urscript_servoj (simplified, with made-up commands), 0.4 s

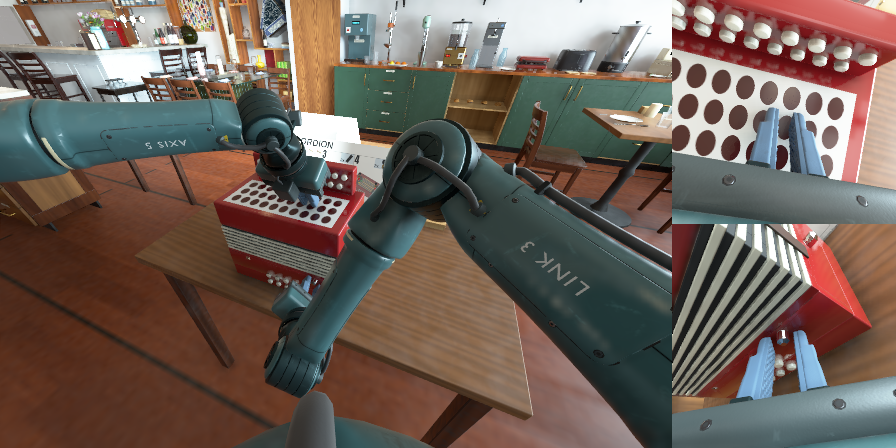R joints 102 -17 -139 107 -141 91 -165, 458 21 83, 92 -10 -38, -34 -69 -64, 21. L joints 107 24 -99 95 -98 66 50, 547 16 246, 46 -21 -86, -43 -90 -1, 12. Torso joints 340. Base. Head -4 38. Camera 114 -6 520, 79 -6 -62, -7 -100 0
right: servoj([1.7863, -0.3025, -2.4225, 1.8592, -2.4646, 1.5849, -2.8831])
right: rq_move(207)
left: servoj([1.8597, 0.4127, -1.7201, 1.6591, -1.7164, 1.1556, 0.8746])
left: rq_move(226)
set_torso([0.340])
set_base([0.000, 0.000, 0.0000])
set_head([-0.0734, 0.6658])

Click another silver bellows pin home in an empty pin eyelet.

right: servoj([1.8434, -0.2692, -2.3549, 2.0283, -2.4311, 1.6922, -2.8487])
left: servoj([1.9408, 0.4298, -1.6655, 1.6631, -1.6228, 1.2417, 0.8412])
